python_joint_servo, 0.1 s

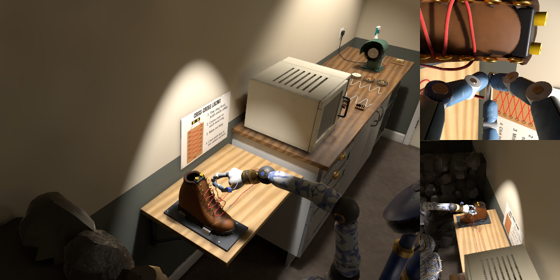R joints 130 -10 118 95 44 24 -8, 669 -18 1003, 88 5 -48, 43 -52 74, 19, tips 0 -11 147, 8 5 146, -28 16 147. Torso joints 255. Base. Camera 121 1125 2038, 38 -75 -54, -87 -48 5
arm.servo_j([2.267, -0.167, 2.068, 1.666, 0.769, 0.415, -0.143])
arm.gripper.move(0.019)
arm.move_thumb(0.000, -0.011, 0.147)
arm.move_index(0.008, 0.005, 0.146)
arm.move_middle(-0.028, 0.016, 0.147)
torso.move(0.255)
base.move(0.000, 0.000, 0.000)

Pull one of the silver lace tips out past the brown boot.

arm.servo_j([2.273, -0.181, 2.077, 1.664, 0.787, 0.408, -0.150])
arm.gripper.move(0.004)
arm.move_thumb(0.000, -0.008, 0.146)
arm.move_index(0.004, 0.001, 0.144)
arm.move_middle(-0.027, 0.016, 0.147)
